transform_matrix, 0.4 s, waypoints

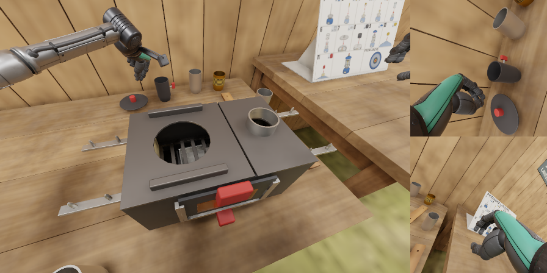R 563 -415 267, 46 1 -89, 89 1 46, 26, tips 14 26 124, 24 67 126, 7 67 125, -10 40 66, -21 39 60. L 825 215 112, 13 46 -88, -97 24 -2, 0, tips 15 -44 124, 24 -53 125, 6 -53 125, -10 -41 61, -21 -40 55. Base. Head -3 23. Camera 279 -5 385, 66 -5 -75, -5 -100 2
right matrix: -0.014 0.887 0.462 0.563 1.000 0.008 0.014 -0.415 0.008 0.462 -0.887 0.267; gripper: 0.026; thumb: 0.014 0.026 0.124; index: 0.024 0.067 0.126; middle: 0.007 0.067 0.125; ring: -0.010 0.040 0.066; little: -0.021 0.039 0.060
left matrix: -0.202 -0.971 0.125 0.825 -0.858 0.237 0.456 0.215 -0.472 -0.015 -0.881 0.112; gripper: 0.000; thumb: 0.015 -0.044 0.124; index: 0.024 -0.053 0.125; middle: 0.006 -0.053 0.125; ring: -0.010 -0.041 0.061; little: -0.021 -0.040 0.055
base: 0.000 0.000 0.000
head: -0.051 0.401

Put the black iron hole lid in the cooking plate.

right matrix: -0.014 0.887 0.462 0.563 1.000 0.008 0.014 -0.415 0.009 0.462 -0.887 0.267; thumb: 0.015 0.026 0.124; little: -0.021 0.039 0.059
left matrix: 0.069 -0.998 -0.002 0.822 -0.981 -0.069 0.182 0.249 -0.181 -0.010 -0.983 0.102; gripper: 0.038; thumb: 0.014 -0.020 0.125; index: 0.024 -0.073 0.125; middle: 0.006 -0.073 0.126; ring: -0.010 -0.040 0.065; little: -0.021 -0.040 0.058
